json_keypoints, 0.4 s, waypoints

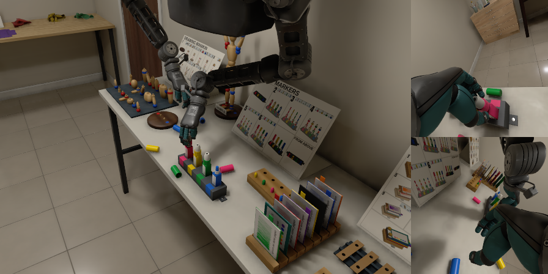R -81 -271 961, 0 0 -100, 26 96 0, 40, tips 15 19 124, 24 74 125, 6 75 125, -10 40 66. L 46 -79 919, 0 0 -100, -90 -44 0, 30, tips 15 -24 124, 24 -69 125, 6 -69 125, -10 -40 66. Base. Camera 683 705 1585, -57 -62 -54, -74 67 1
{"right": {"points": [-80.4, -270.8, 1081.2, -88.5, -300.1, 961.3, -72.6, -241.8, 961.2], "thumb": [15.1, 19.1, 124.1], "index": [23.7, 74.4, 125.3], "middle": [6.3, 74.6, 125.1], "ring": [-9.8, 39.9, 65.8]}, "left": {"points": [45.7, -79.1, 1038.6, 23.5, -89.9, 918.6, 68.1, -68.0, 918.6], "thumb": [15.5, -24.1, 123.9], "index": [24.0, -68.5, 125.4], "middle": [6.4, -68.9, 125.0], "ring": [-9.8, -40.3, 65.9]}, "base": [0.0, 0.0, 0.000]}

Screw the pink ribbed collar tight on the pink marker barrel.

{"right": {"points": [-80.2, -270.6, 1081.1, -88.3, -300.0, 961.2, -72.4, -241.5, 961.1], "thumb": [14.8, 19.4, 124.0], "index": [23.7, 75.3, 125.4], "middle": [6.3, 74.5, 125.1], "ring": [-9.9, 40.7, 65.0]}, "left": {"points": [46.0, -78.7, 1036.1, 27.9, -85.2, 916.1, 64.3, -72.1, 916.1], "thumb": [15.5, -28.0, 123.9], "index": [24.0, -60.6, 125.4], "middle": [6.4, -62.0, 125.0], "ring": [-9.8, -40.5, 65.6]}, "base": [0.0, 0.0, -0.001]}
